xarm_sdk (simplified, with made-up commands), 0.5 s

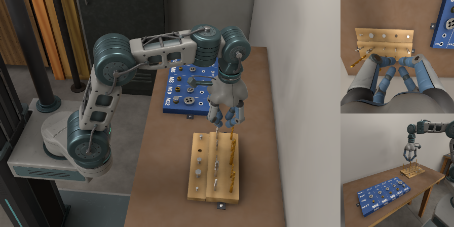R 560 8 159, 0 0 -100, 68 73 0, 18, tips 0 -19 157, 18 0 157, 0 18 157, -18 0 157. Base. Camera 510 -789 980, -9 70 -71, 99 12 -2
arm.set_servo_cartesian([559.5, 8.1, 159.3, -179.9, -0.3, 137.1])
arm.set_gripper_position(96)
arm.move_thumb(0.0, -18.9, 157.0)
arm.move_index(18.1, 0.0, 156.8)
arm.move_middle(0.0, 18.2, 156.7)
arm.move_ring(-18.5, 0.0, 156.5)
base.move(0.0, 0.0, 0.0)

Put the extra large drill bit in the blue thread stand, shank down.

arm.set_servo_cartesian([591.6, -46.7, 145.1, -180.1, -0.2, 135.3])
arm.set_gripper_position(104)
arm.move_thumb(0.0, -19.5, 157.2)
arm.move_index(19.3, 0.0, 157.4)
arm.move_middle(0.0, 19.2, 157.3)
arm.move_ring(-19.8, 0.0, 157.0)
